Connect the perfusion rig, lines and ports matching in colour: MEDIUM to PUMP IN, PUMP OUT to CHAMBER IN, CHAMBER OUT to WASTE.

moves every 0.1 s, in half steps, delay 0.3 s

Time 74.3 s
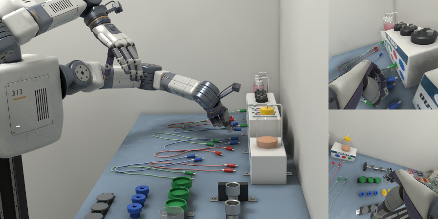C515 R467572610500600500578500437096t515488623i521606624m504606625r487607622l472604602e396541561 L551650721540592504497506400000t517463606i519447608m506456567r490458559l478460553e477604756

hold
L508498501
L516498502
L516498502
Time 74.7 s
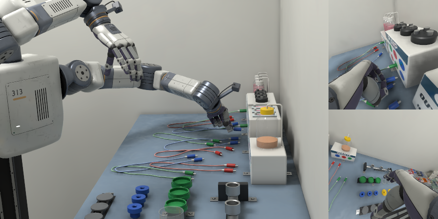C515 R467572610500600500578500437096t515488623i521606624m504606625r487607622l472604602e396541561 L551651721540592504497506400000t517463606i519447608m506456567r490458560l478460554e477604756

L512500499
L516500498
L519500496
L514500498
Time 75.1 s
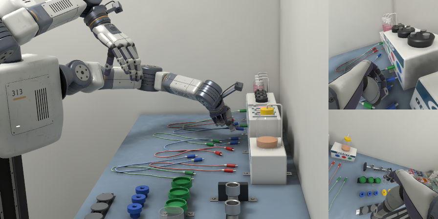C515 R467573610500600500578500437096t515488623i521606624m504606625r487607622l472604602e396541561 L554650722540592504497506400000t517463606i519447608m506456567r490458560l478460554e478605755

Li501504498
Lt502496498m500500499r500500499l501500499
Lt502495498i501505498m500500498r500499498l501499498
L506500499t502494497i501506497m500500497
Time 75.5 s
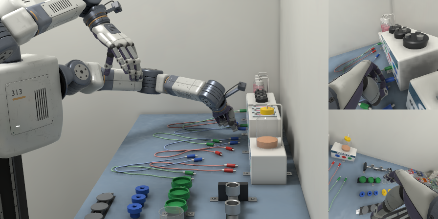C515 R466572610500600500578500437096t515488623i521606624m504606625r487607622l472604602e396541561 L556650721539592504497506400000t516463606i519447608m506456567r490458560l478460554e479608753

L510500497r500499498
L515502494m500500498r500499498l500499499
L519502494
L523504495
